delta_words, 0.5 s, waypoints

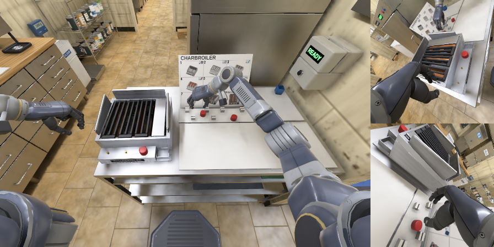R 70 527 526, 1 98 21, -100 -1 8, 46, tips 15 16 124, 24 77 125, 6 77 125, -10 40 66, -21 39 60. L -400 409 295, 1 100 0, -65 0 -76, 25, tips 15 -27 125, 24 -66 126, 7 -67 125, -10 -40 66, -21 -39 60. Base. Head 0 52. Camera 647, 0 79 61, 100 0 0

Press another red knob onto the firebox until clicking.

R right 37 down 44 away 34 cw 5 open 1t500500500i500500500l500500500 L near 1 cw 1 open 1i500500500m500500500l500500500 B500500500
